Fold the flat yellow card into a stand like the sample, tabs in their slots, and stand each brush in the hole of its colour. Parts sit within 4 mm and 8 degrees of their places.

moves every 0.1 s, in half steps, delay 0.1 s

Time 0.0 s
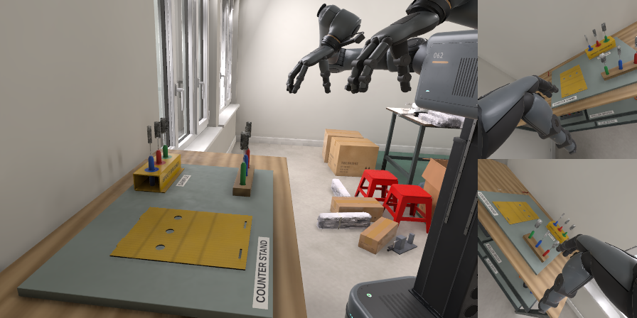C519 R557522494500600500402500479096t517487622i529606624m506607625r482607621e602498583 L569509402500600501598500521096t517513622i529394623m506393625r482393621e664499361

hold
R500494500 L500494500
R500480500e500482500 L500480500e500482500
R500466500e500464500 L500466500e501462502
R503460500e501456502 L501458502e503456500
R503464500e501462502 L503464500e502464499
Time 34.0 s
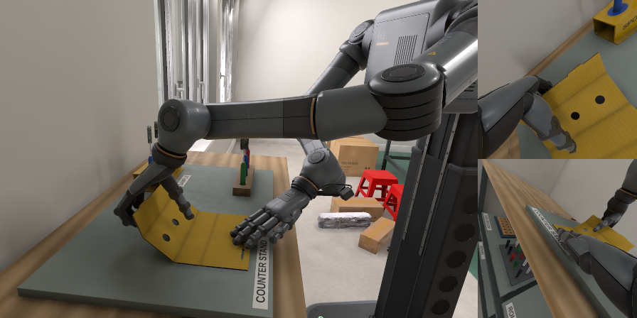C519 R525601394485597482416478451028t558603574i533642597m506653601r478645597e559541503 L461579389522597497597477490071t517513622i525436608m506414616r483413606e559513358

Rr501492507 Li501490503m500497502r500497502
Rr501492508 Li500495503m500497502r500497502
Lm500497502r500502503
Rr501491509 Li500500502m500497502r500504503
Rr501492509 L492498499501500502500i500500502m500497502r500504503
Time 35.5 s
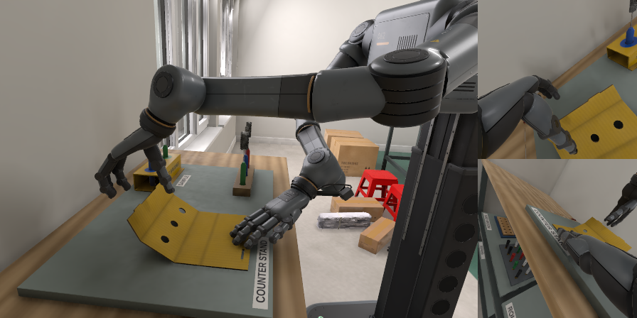C519 R525601394485597482416478451028t558603574i533642597m506653601r478644597e559540503 L451563390507600499599493489088t517513622i527418620m506397624r483408616e557508356

Li500496501
Lt512493502i500498498m500506498r500504498
Lt544464499i500505484m500522486r501515490
Lt559433483
Lt543411462i500502490
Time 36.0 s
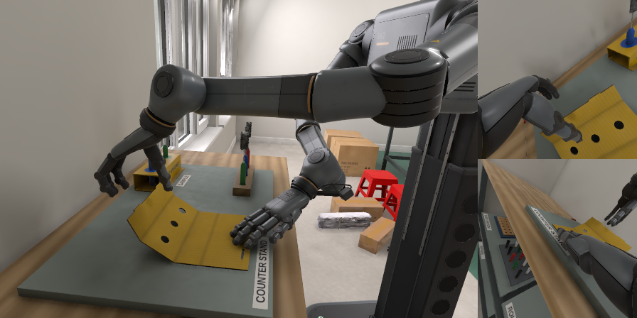C519 R525601394485597482416478451028t558603574i533642597m506652601r478644597e559540503 L451563390507600499599493489066t544496624i527419613m506409617r484415612e557508356

Lt511422458i500498496r500503497
Li500499499r500502498
Rm500485514 Li500500498
Lt494493496
Rr501493507 Lt497497498
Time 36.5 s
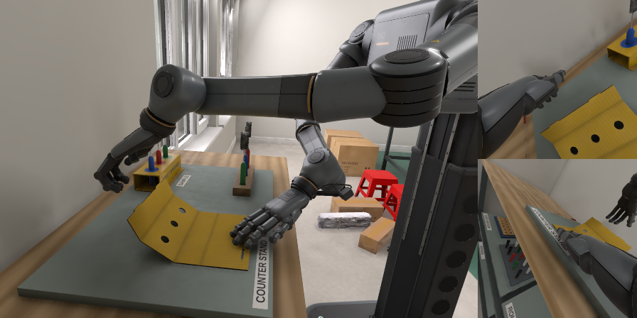C519 R525601394485597482416478451028t558603574i533642597m506652601r478644597e559540503 L451563390507600499599493489000t569407580i527419605m506415611r484421606e557508356

Rm500486514 Lt498498499i500505498m500506498r500505498
L497504497501500502500i500506496m500506496r500506495
L497504497500500503500t498499500i500506496m500507496r500506495
L497506497501500504500t497498500i500505497m500506497r500505497
Rm500486514 L497506497501500504500t500500501i500503500m500503500r500503500
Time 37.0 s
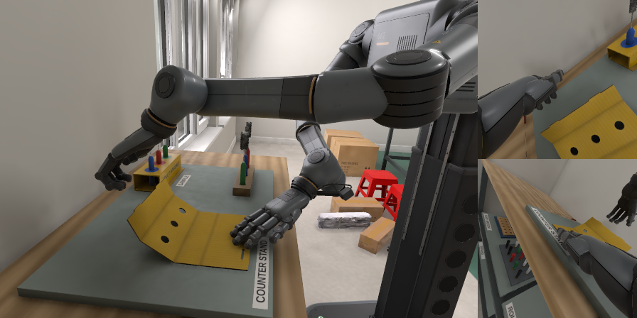C519 R525601394485597482416478451028t558603574i533642597m506653602r478644597e559540503 L451563390505600499599494489000t566405579i527425601m506422607r485428601e558508356

L497506497t501500500
Rm500487513 Lt501501500i500500501
hold
hold
Lt503507504
Lt501507504
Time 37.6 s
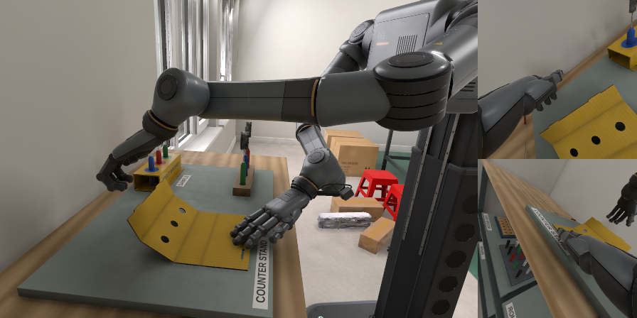C519 R525601394485597482416478451028t558603574i533642597m506653602r478644597e559541503 L451563390504600499599496489000t566405579i527427601m506424607r485430601e558509355

Lt501507504
Lt503509505
Lt506512506
Lt507513507
Lt506515508
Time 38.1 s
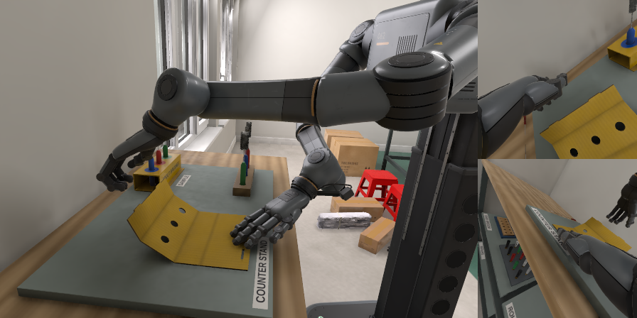C519 R525601394485597482416478451028t558603574i533642597m506653602r478644597e559541503 L451563390504600499599496489000t570417586i527427601m506424607r485430601e558509355

Lt505516508
Lt504516508
Rm500486512 Lt502517508
Lt501518508
Rm500487512 Lt500518508
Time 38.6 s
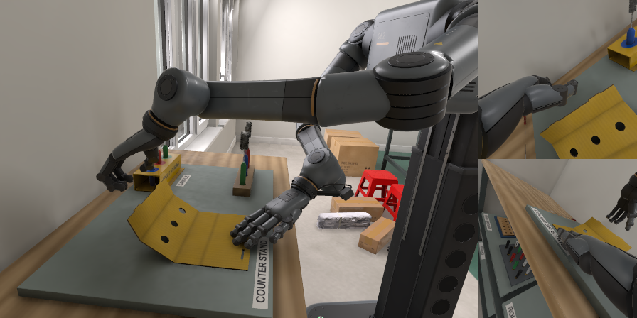C519 R525601394485597482416478451028t558603574i533642597m506653602r478644597e559541503 L451563390504600499599496489000t577439598i527427601m506424607r485430601e558509355

Rm500485513r501493508 Lt498519508
R501522502 Lt497518507
Rr501493508 L497504497t495517506
L500506497500500503500t493517506
Rr501494507 L500506497t492516505
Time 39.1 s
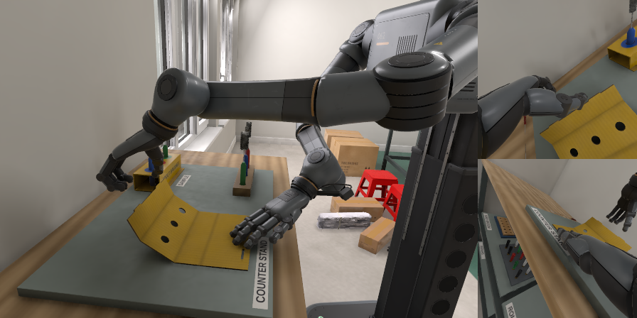C519 R525601394485597482416478451028t558603574i533642597m506652601r478644597e559540503 L451563390504600499599496489024t574466610i527427601m506424607r485430601e558509355

Rr501494506 L500506497t491516505
Rr501495506 Lt490513504
Rr501494507 L499506498501500502500t489509504
Rm500486514r501495506 L500506497t488505504
Rr501494507 Lt488502504
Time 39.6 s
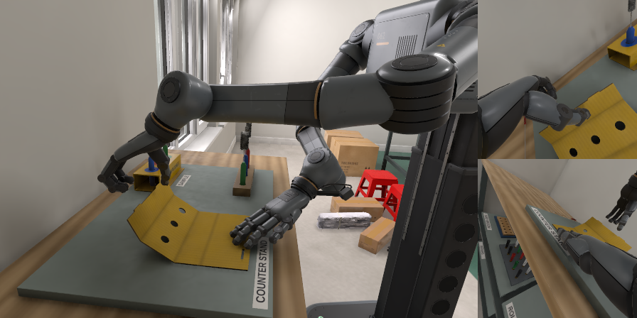C519 R525601394485597482416478451028t558603574i533642597m506653601r478645597e559540502 L452564390502600499599498489045t560487617i527427601m506424607r485430601e560510354

Rm500485514r501494506 L499506498t488501503
Rr501493507 L499508498501500502500t488500503
Rr501494506 L500508497t488500502
Rr501495505 Lt488500502
Lt488499501
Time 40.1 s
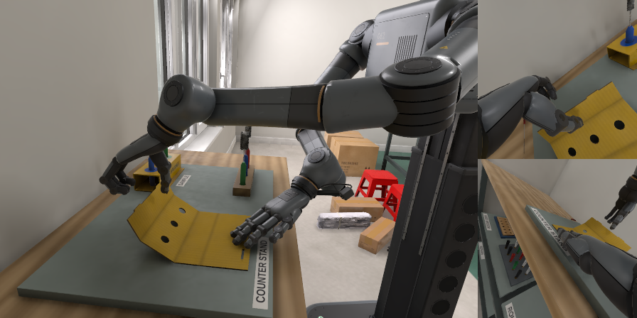C519 R525600394485597482416478451027t558603574i533642597m506652602r478643599e559540502 L452565390501600500599499489047t542490622i527427601m506424607r485430601e561511354

Rm500487513r501495504 L499504498498500501500t488499501
Rr501495504 Lt488499500
Rm500487512r501495503 L497504497t488499500
Rm500487512r501496503 Lt490499500
Rm500488512r501497502
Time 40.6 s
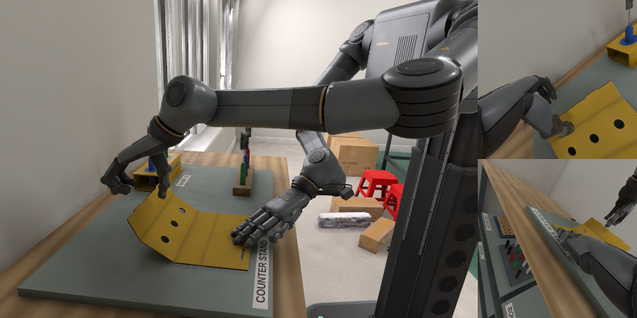C519 R525600394485597482416478451027t558603574i533642597m506652603r478644598e559540502 L452565390500600499599500489046t523488624i527427601m506424607r485430601e561511353

Rr501496502 L499510498503500503500
Rm500487513r501495504 L503516497501500507500
Rm500488512r501495504 L506524495501500510500
L507530496503500513500
Rr501495505 L507534496503500513500
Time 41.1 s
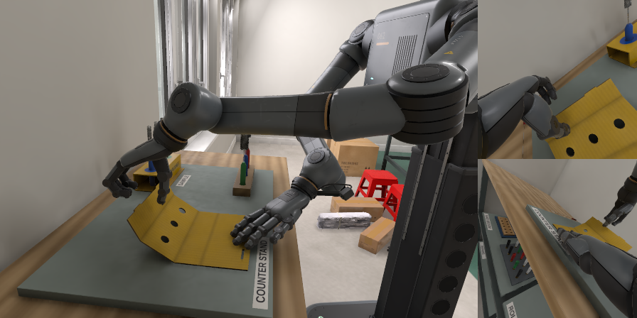C519 R525601394485597482416478451028t558603574i533642597m506654601r478644595e559541503 L453568390495600500599505489045t517488624i527427601m506424607r485430601e563513352

Rr501496504 L507532496501500510500
Rm500487512r501496505 L507530496500500506500
Rr501495506 L507528496
Rm500486513r501495506 L506526498
Rm500485514r501495507 L503522497501500502500
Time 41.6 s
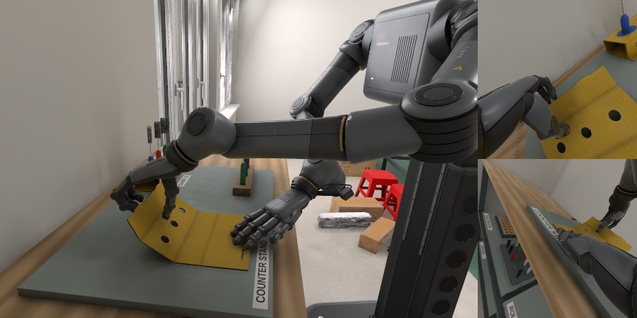C519 R525601394486597482416478451028t558603574i533642597m506654600r478644595e559540503 L456576390487599501599513489045t517488624i527427601m506424607r485430601e569519351

Rr501495507 L496526495502498511500
Rm500485514r501493508 L489532496502498517500
Rm500484514r501494507 L492532499502500511500
L496528498
Rm500484515 L503522497501500510500t500498500
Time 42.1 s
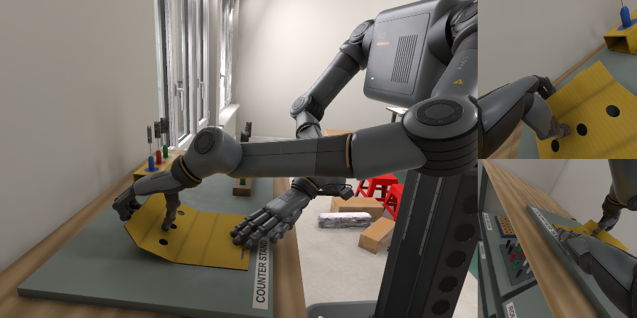C519 R525601394485597482416478451028t558603574i533642597m506653601r478644597e559540503 L455581390479598502597521489046t517488624i527427601m506424607r485429602e571524353

Rm500484515r501495506 L513514494501500520500
Rm500483515r501495506 L523512493501500520500t501498500
Rm500484515r501495506 L525514492500498513500t502502500e539524493
Rr501495506 L516516494t502507500e523514496
Rr501496505
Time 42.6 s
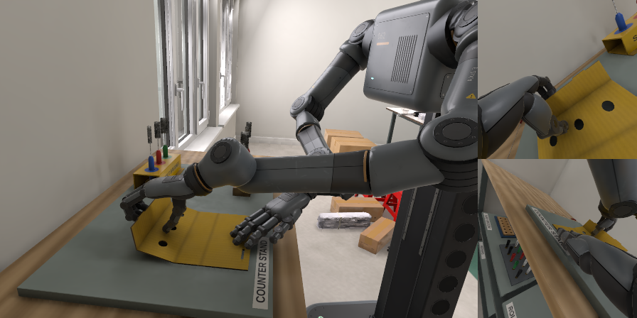C519 R525601394485597482416478451028t558603574i533642597m506653601r478644597e559540502 L458582390468595503594532489039t517480623i527426601m506424607r485427602e579529352

Rr501494506 L505516496
Rr501492508
Rm500485515r502492508
Rr501495505 L510518496501500502500
Rr501495505 L515520495501500504500
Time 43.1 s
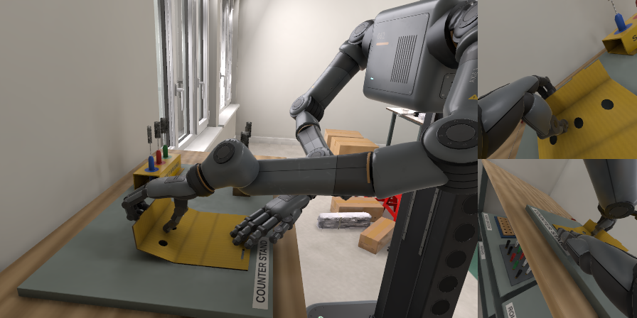C519 R525601394485597482416478451028t558603574i533642597m506653602r478644598e559540503 L458582389467594503594533489038t517480622i527426601m506424607r485427602e579530351

L516520494
Rm500484514r501495505 L516520494501498502500
Rr501495505 L518520493
Rr501495505 L518522493500498497500
Rm500485514r501495505 L512520495
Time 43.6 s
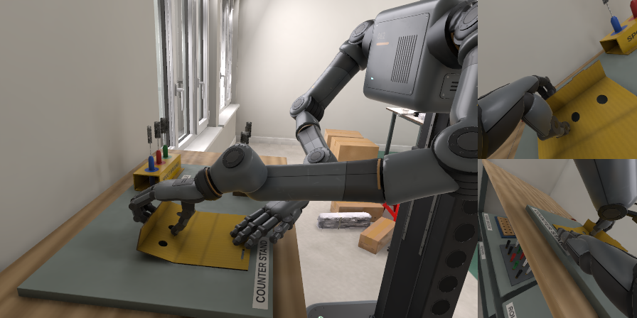C519 R525601394485597482416478451028t558603574i533642597m506653602r478644597e559540503 L462583389464593504593536489043t519485623i527426601m506424607r485427602e584532351

Rr501495506 L506518495
Rr501494506
Rr501494506
Rr501494506
Rr501494507 L509516495499498493500
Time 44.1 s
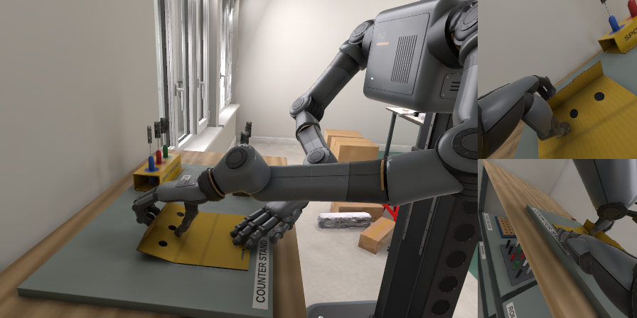C519 R525601394485597482416478451028t558603574i533642597m506653601r478644596e558540503 L463583389465594503593535489044t519485623i527426601m506424607r485427602e585532350

L513518494500498484500t497503501
Rr501494507 L515516495499500477500t496503501
Rr501494507 L513514497498500470500t494502501
Rr501494506 L513512497498498464500t498500500
Rr501494506 L511512498497498460500t501498500
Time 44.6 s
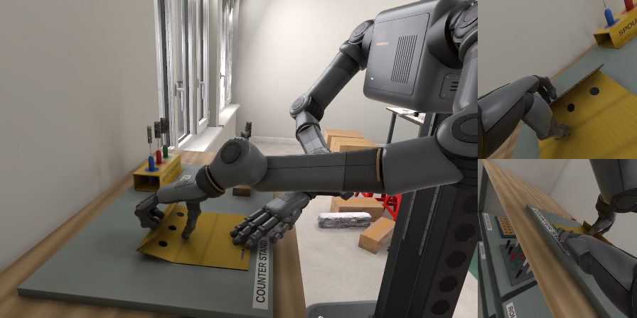C519 R525601394485597482416478451028t558603574i533642597m506653601r478644597e559540503 L466585388479598502597521488048t515490624i527427601m506423607r485427602e580526347

Rr501494506 L509510498497500466500t503498500m500503500r500501500
Rr501494506 Lm500503500r500501500
Rr501494506 L506510498
R499502498500500500500r501494506 L497502497500500500500
Rr501494507 L497502497
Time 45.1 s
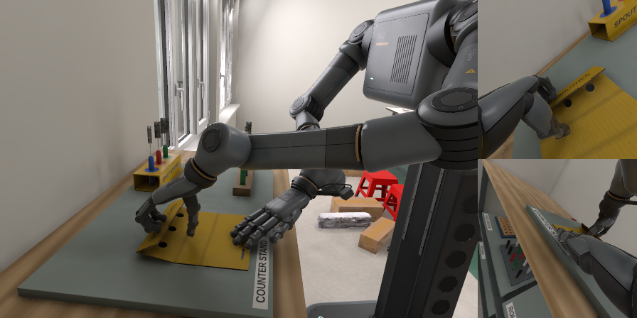C519 R525601394485597482416478451028t558603574i533642597m506653601r478644597e559540503 L468585388499600499599501489047t516488624i527427601m506421607r485430602e573519347

Rm500487510r501497503
Rm500491507r501500500
hold
Rm500491507r500503498
R502512499503498492500m500492507r500503497 L499498498500500497500
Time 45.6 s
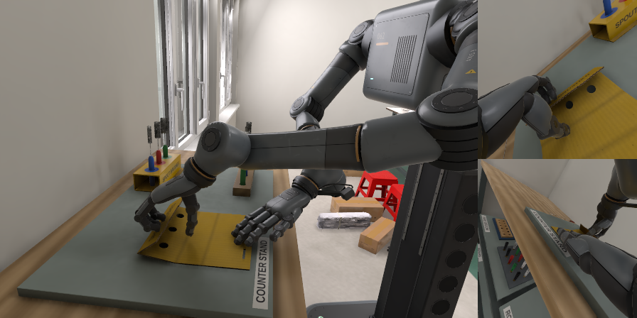C519 R525600394482597481416475451025t558603574i533642597m506648607r479640601e559541503 L467585388499600499599501489047t516488624i527427601m506423607r485430601e573519347

R504516499505498490500m499492506r500503497 L496488501502500496500
R504520499505498488500m499493506 L489480502501498492500
R504524499507498486500 L480478501500498487500
R504524499507498486500m499492508r500502498 L476484502498500483500
R503526500507496486500r500501498 L476494502500500479500
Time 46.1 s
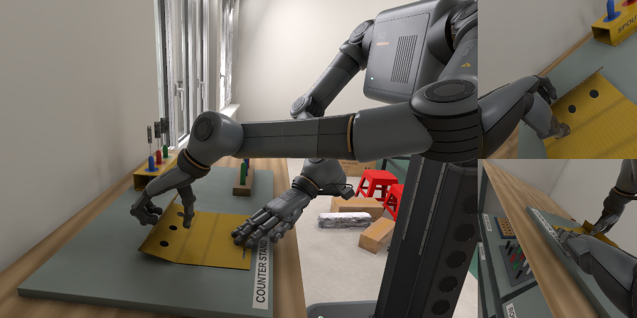C519 R525600394485597482416478451027t558603574i533642597m506651602r478644598e559541502 L465580389504600499599496490046t516488624i527427601m506424607r485430601e569517348

R502526499 L476502500499500477500
Rm499491510r500499500 L480504499499500477500
L489504499500500484500
Rr500499501
Rr500498501 L497504497499500498500
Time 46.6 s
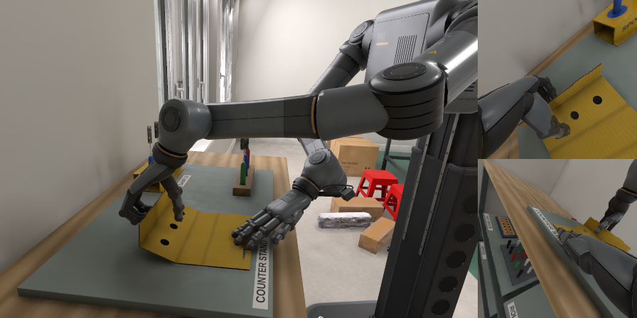C519 R526601394485597482416478451029t558603574i533642597m506654599r478646595e559541502 L461579390523597498597477490046t516488624i527427601m506424607r485430602e559512357

Rm499489512r500499500
Rr500498500
Rr500499500 Lt500501500i500499504m500500501
Rm499488513r500499499 Lt500507501i500492516m500495506r500497504
Rr500499498 Lt500516500i501478523m500488511r499488513
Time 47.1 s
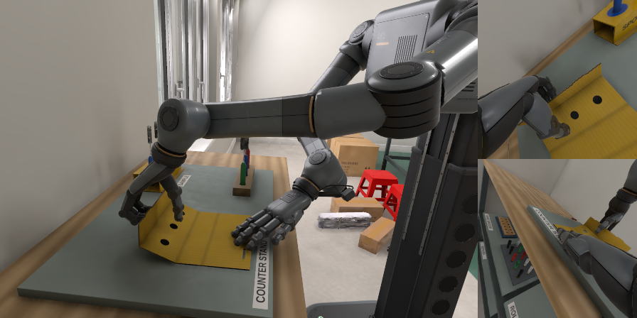C519 R526601394486597482416478451029t558603574i533643596m506655599r478647593e559541502 L461579390523597497597477490046t516488624i527427602m506424607r485430602e558512358

Rr500499499 Lt501520499i502471517m500475515r498475518
Rr500498501 Lt501518497i502477506m500475511r498471514
Rr500498503 Lr498476507
Rr500497504 Li500497499m500492501
hold
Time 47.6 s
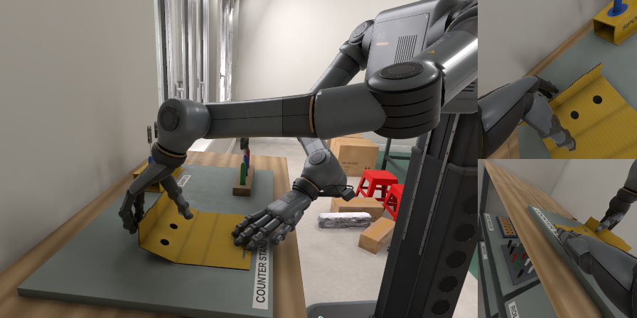C519 R526602394486597481416478451030t558603574i533643596m506656598r478646592e559541502 L461579389523597497597477490096t517511623i529395624m506396624r483399621e558512358

Rm499486514r500497504 Li500499500r500498500
Rm499486515r501497505
Rm499485515
Rm499484515r501497505
Rm499485515
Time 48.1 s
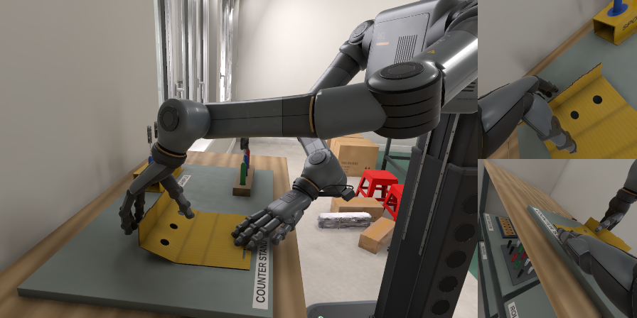C519 R526601394486597481416478451029t558603574i533643596m506655599r478645594e559541502 L461579389523597497597477490096t517513622i529394623m506393624r482393621e558512358

Rm499484515r501496505 Li501493497r499492497
Rm499483516
Rm499482516r501496506 Li501493497
hold
Rr501495506
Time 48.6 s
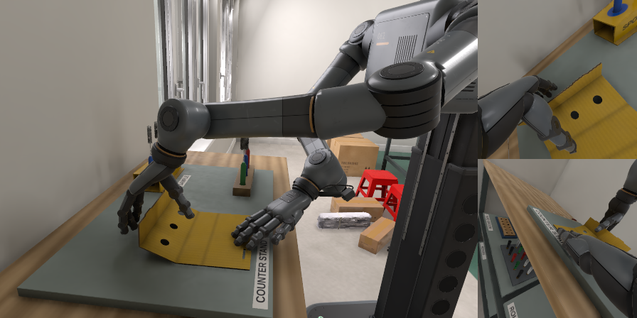C519 R526601394485597482416478451028t558603574i533642597m506654600r478645596e559541502 L461579389523597497597477490096t517513622i530387620m506393624r481385619e558512358

Rm499483516r501495506
Rm499482516r501496505
Rr501495506
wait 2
Rm499482516 L504504499500500484500
L513506500497500469500
Rm499482517 L517502501497502463500
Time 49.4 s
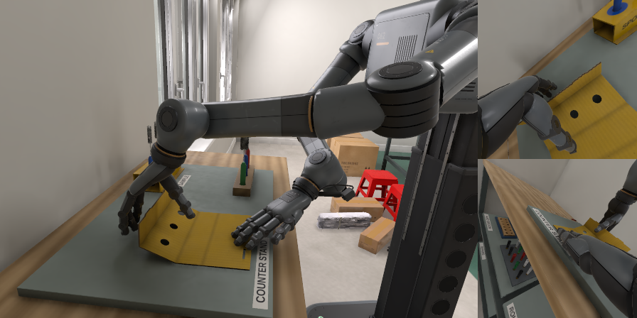C519 R526601393485597482416478451028t558603574i533642597m506653601r478645597e559541502 L462579389527596497596473490096t517513622i530386620m506393624r481385618e557512359

L521500500497502463500
Rr501495505 L526496496497500466500
L527494495497500469500
Rm499482516 L529494494499500474500
Rm499483516 L533496492498500483500
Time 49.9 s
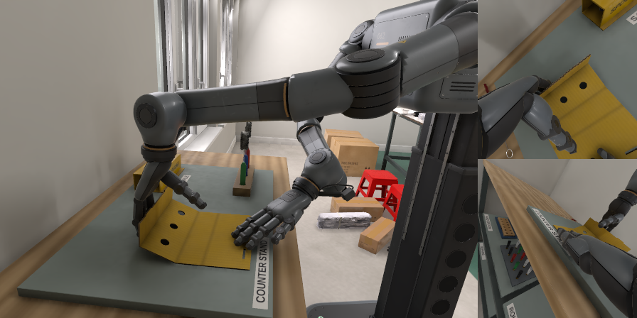C519 R526601394485597482416477451028t558603574i533642597m506653602r478645597e559541502 L470578389556582494582443491096t517513622i530385620m506393624r481385618e549507371

L535496491498500491500
L533492492
Rm499484515 L528488492e517496459
L519484494
Rm499484514 L516480494500500503500i500501500
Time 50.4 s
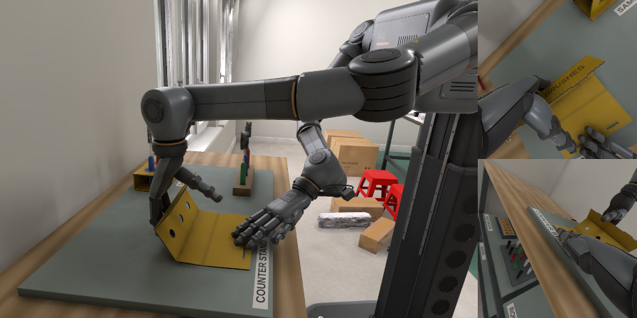C519 R526601394485597481416477451028t558603574i533642597m506653602r478645597e559541502 L479575388563578493577437492096t517513622i530384619m506393624r481385618e553507363

Rm499484514 L519476494501500507500
Rm499484514 L523472493502500511500i500499499
Rm499483515 L528472492503500516500i501495497m500502501
Rm499483515 L535470491503500519500i501495497m500505502
Rm499483515r501495506 L539468493502500517500i501495497m500508503
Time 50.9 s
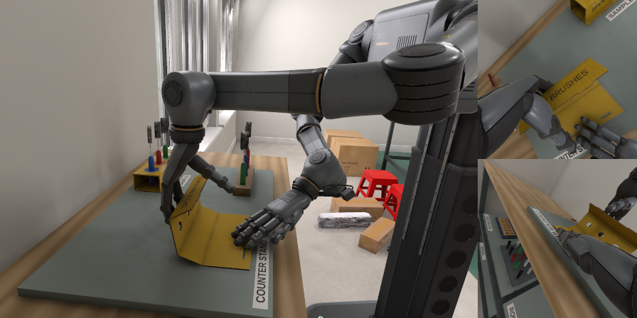C519 R526601393485597481416477451028t558603574i533642597m506653601r478645596e559541502 L485568387556583494582444491096t517513622i530387620m506389623r481385618e561506350

Rm499483515 L537468494502500514500m500510503
Rm499483515 L534472494503500513500i500498499m500513502
Rm499483515 L532488494503500513500i500499499m500512501
Rm499483515r501495505 L529504494502500511500
Rm499483515 L527514495502500511500m500506500
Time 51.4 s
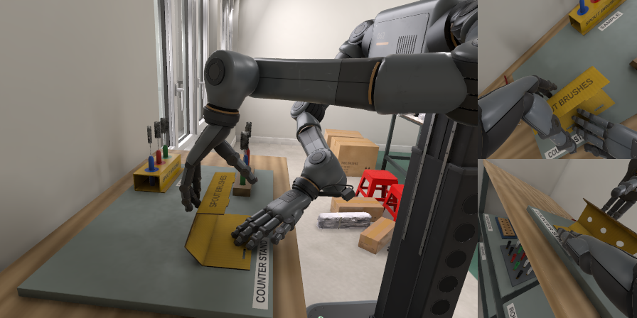C519 R526601393485597481416477451028t558603574i533642597m506653601r478645597e559541502 L494561386542591495590458490096t517513622i530387620m506396625r481385618e574504338

Rm499483515 L526518493502500511500m500501500
Rm499483515r501495505 L523520493501498510500m500496499e533492480
Rm499483515 L520518493501498507500m500491498e527494485
L513514494m500490498
Rm499483516r501494506
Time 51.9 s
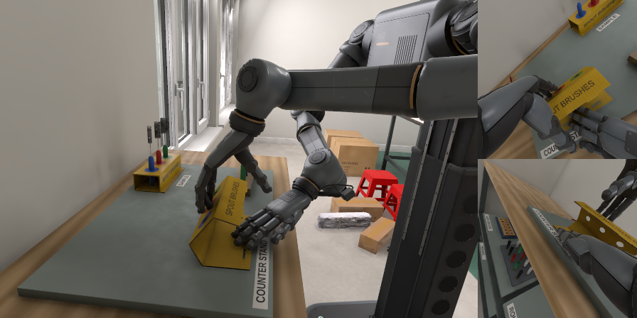C519 R526601393485597481416478451028t558603574i533642597m506653601r478644596e559541502 L501564386531595496595469490096t517513622i530389621m506393624r481385618e584503332

Rm499483516 L499510496500500497500i501495497m500499501
Rm499483516r501494507 L497508497i501495497m500507503
Rm499483515r501494506 Li501495497
Rm499483515r501494507 Li501495497m500508503
Rm499483515 L506508495
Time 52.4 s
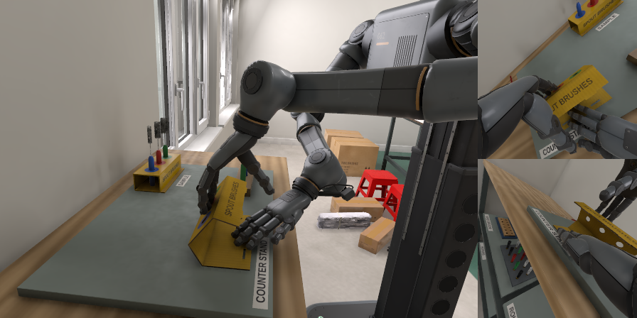C519 R526601393485597481416478451028t558603574i533642597m506653602r478644597e559541502 L502564386530595496595469490096t517513622i530387620m506388624r481385618e585503332

L515508495i500498499
Rm499484515 L519508494
Rm499484515 L522508494
Rm499484515r501494506 L520510493i500499499
Rm499484515 L517512496502500499500
